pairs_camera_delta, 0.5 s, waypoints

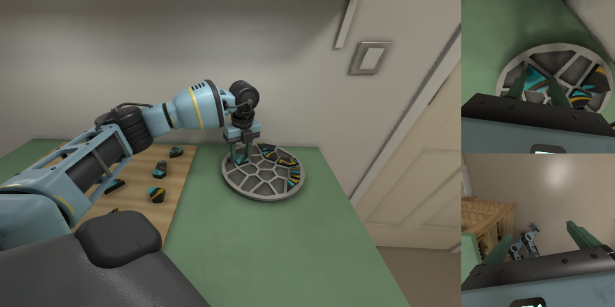R 459 378 -27, -1 79 61, 34 58 -74, 110. L 35 5 619, 0 79 61, 92 -24 31, 45. Base. Head 40 38. Camera 423, 0 -79 -61

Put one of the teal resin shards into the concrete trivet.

R: position x=+0 y=+0 z=+0 | L: position x=+0 y=+0 z=+0 grip=+15
